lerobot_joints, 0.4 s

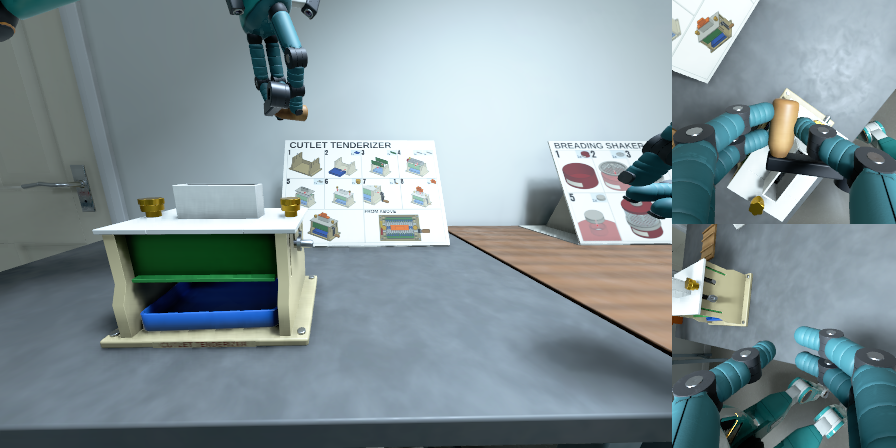R joints 90 75 -70 108 128 -50 102, 465 -87 179, 6 73 -68, 52 -60 -61, 15, tips 0 -15 145, 12 16 147, -12 17 147. L joints 88 79 -38 107 -79 103 -64, 456 267 274, 24 -11 -96, -46 -89 -1, 15, tips 0 15 145, 12 -15 146, -12 -19 144. Torso joints 469. Base. Head 29 14. Camera 189 46 189, 85 47 -24, 49 -87 0
{"right_j1.pos": 90.0, "right_j2.pos": 75.0, "right_j3.pos": -69.9, "right_j4.pos": 108.2, "right_j5.pos": 128.2, "right_j6.pos": -50.0, "right_j7.pos": 101.8, "right_grip.pos": 12, "right_thumb_x.pos": 0.0, "right_thumb_y.pos": -15.4, "right_thumb_z.pos": 145.4, "right_index_x.pos": 11.5, "right_index_y.pos": 16.4, "right_index_z.pos": 146.7, "right_middle_x.pos": -11.5, "right_middle_y.pos": 16.5, "right_middle_z.pos": 146.6, "left_j1.pos": 88.1, "left_j2.pos": 78.7, "left_j3.pos": -38.5, "left_j4.pos": 107.4, "left_j5.pos": -79.1, "left_j6.pos": 103.0, "left_j7.pos": -64.3, "left_grip.pos": 12, "left_thumb_x.pos": 0.0, "left_thumb_y.pos": 15.5, "left_thumb_z.pos": 144.5, "left_index_x.pos": 11.5, "left_index_y.pos": -15.3, "left_index_z.pos": 146.5, "left_middle_x.pos": -11.5, "left_middle_y.pos": -18.6, "left_middle_z.pos": 144.3, "t1.pos": 468.6, "forward.pos": 0.0, "left.pos": 0.0, "turn_left.pos": 0.0, "pan.pos": 29.2, "tilt.pos": 14.0}

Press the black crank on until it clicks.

{"right_j1.pos": 82.6, "right_j2.pos": 56.2, "right_j3.pos": -66.3, "right_j4.pos": 94.6, "right_j5.pos": 141.3, "right_j6.pos": -55.1, "right_j7.pos": 96.4, "right_grip.pos": 10, "right_thumb_x.pos": 0.0, "right_thumb_y.pos": -15.7, "right_thumb_z.pos": 144.9, "right_index_x.pos": 11.5, "right_index_y.pos": 14.6, "right_index_z.pos": 146.0, "right_middle_x.pos": -11.5, "right_middle_y.pos": 14.0, "right_middle_z.pos": 145.7, "left_j1.pos": 87.1, "left_j2.pos": 65.9, "left_j3.pos": -41.5, "left_j4.pos": 104.0, "left_j5.pos": -83.1, "left_j6.pos": 99.3, "left_j7.pos": -81.3, "left_grip.pos": 0, "left_thumb_x.pos": 0.0, "left_thumb_y.pos": -7.3, "left_thumb_z.pos": 133.9, "left_index_x.pos": 11.5, "left_index_y.pos": 9.5, "left_index_z.pos": 135.4, "left_middle_x.pos": -11.5, "left_middle_y.pos": -5.7, "left_middle_z.pos": 139.2, "t1.pos": 468.5, "forward.pos": 0.0, "left.pos": 0.0, "turn_left.pos": 0.0, "pan.pos": 29.2, "tilt.pos": 14.0}
